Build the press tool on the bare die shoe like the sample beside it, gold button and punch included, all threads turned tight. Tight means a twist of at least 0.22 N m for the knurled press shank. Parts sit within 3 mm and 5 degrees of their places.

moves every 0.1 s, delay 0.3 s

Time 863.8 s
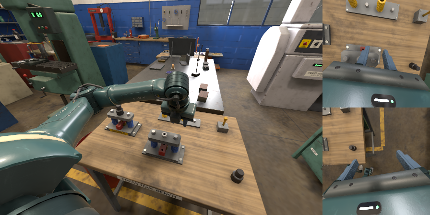C535 R613565282506591542599500487110e632547196 L527585351516592536591500459038e449554342

L553502520503512498500
L553504521503512498500
L553505521502512498500
L553508521502512498500
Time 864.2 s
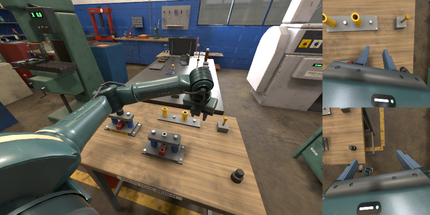C535 R613565282506591542599500487110e632547196 L549585360524590535583500444038e465553342

L551511521503511497500
L545516520503510497500
L537518517502507498500
L524518512501504499500
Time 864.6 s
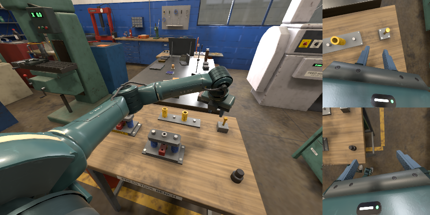C535 R613565282506591542599500487110e632547196 L568587367531589533574500432038e479552340

L513514507
L505510504
L502506502
hold
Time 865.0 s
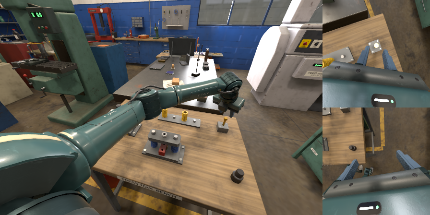C535 R613565282506591542599500487110e632547196 L584594374536588531566500425038e494553333

hold
L500500500500501500500
hold
hold
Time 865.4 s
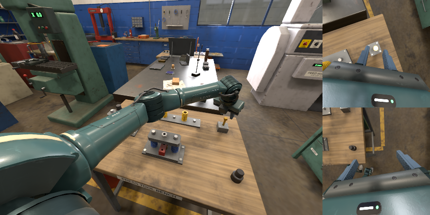C535 R613565282506591542599500487110e632547196 L585597375536588532566500425038e495554333

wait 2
L502502502
L504505504500499500500
L506510505
L505514504
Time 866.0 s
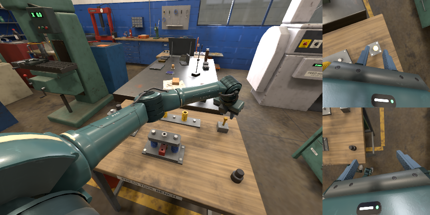C535 R613565282506591542599500487110e632547196 L585597375537588531565500424038e495554333

L503513503501500499500
L501509501
hold
L500501500
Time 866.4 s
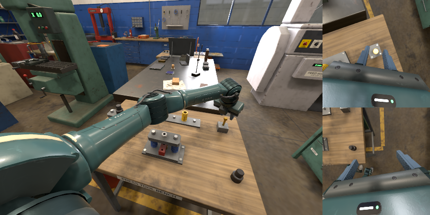C535 R613565282506591542599500487110e632547196 L587600377536588532566500425038e498555331

hold
L500500500500500500471
hold
hold
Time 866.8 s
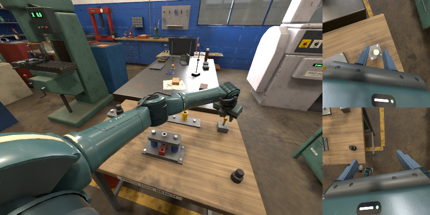C535 R613565282506591542599500487110e632547196 L587603377537587532566500425038e497556331

hold
hold
hold
hold
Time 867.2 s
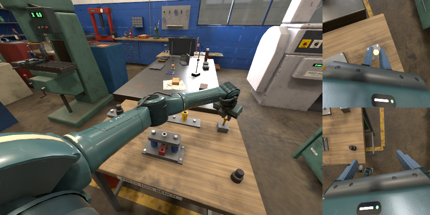C535 R613565282506591542599500487110e632547196 L587603377537587532566500425017e497556331

hold
L500495500
L500489500
L500483500
L500480499
L498477499
